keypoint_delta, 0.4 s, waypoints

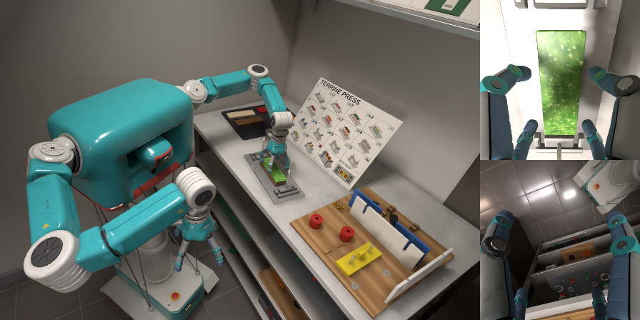R -68 649 447, 0 100 0, 56 0 83, 126, tips 0 -73 123, 72 0 123, 0 72 123, -72 0 123. L 193 767 952, -1 100 0, 39 0 92, 88, tips 0 51 123, 51 0 123, 0 -51 123, -51 0 123. Base. Camera 831, 4 62 78, 100 -6 0

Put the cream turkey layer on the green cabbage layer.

R500500500500500501500500501t500500500m500500500 L482480568458499514543502488t500500500i501500500m500500500r499500500 B500500500
